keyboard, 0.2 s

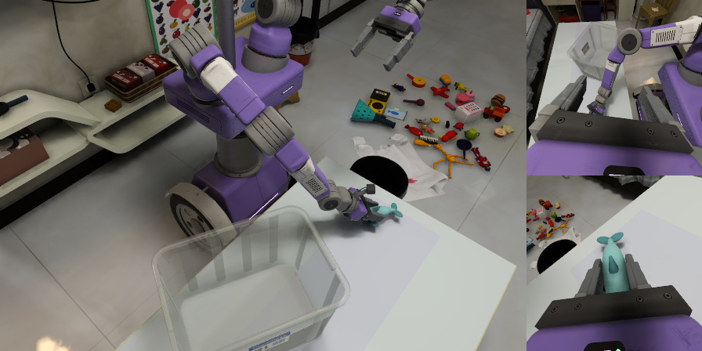R 378 1014 765, 80 57 18, 21 1 -98, 40. L 273 519 859, -60 58 -54, -59 13 79, 94. Camera 1069, 1 74 67, 100 -2 0

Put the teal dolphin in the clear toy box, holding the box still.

R> r27 x38
